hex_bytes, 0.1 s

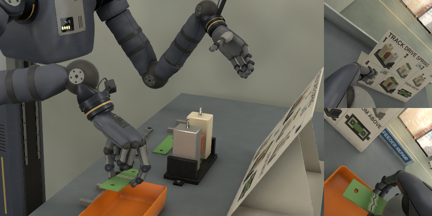R -62 476 973, -5 99 -15, 93 -1 -36, 35, tips 15 20 124, 24 71 125, 6 71 125, -10 42 56, -22 42 51. L 200 321 1407, -22 33 -92, -90 -44 5, 96, tips 15 12 123, 21 -106 124, 4 -106 125, -13 -107 122, -28 -104 102. Base. Camera 585, 1 32 95, 100 -3 0

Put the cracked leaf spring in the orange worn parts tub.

81380183E800800800C98800800800800800800800800800800800800800800800800800800800800800000800800800800800800800800800800800800800800800800800800
